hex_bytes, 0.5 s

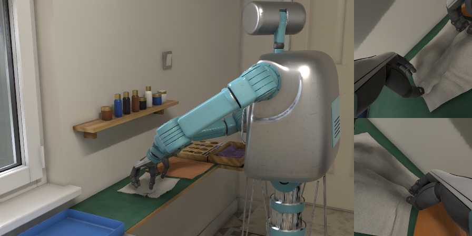R -74 664 1840, 1 100 -1, -88 1 47, 0, tips 16 41 122, 21 54 124, 5 55 124. L -136 635 1653, 0 100 0, 88 0 -47, 45, tips 15 -17 125, 21 -77 125, 4 -77 125. Base. Camera 678, 0 21 98, 100 1 0

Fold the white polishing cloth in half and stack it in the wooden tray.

800800800800800800FFF80381A7FC8027F07FA7FD7EB7F97FB7A986A80080080088A800800800800800800800800800800800800
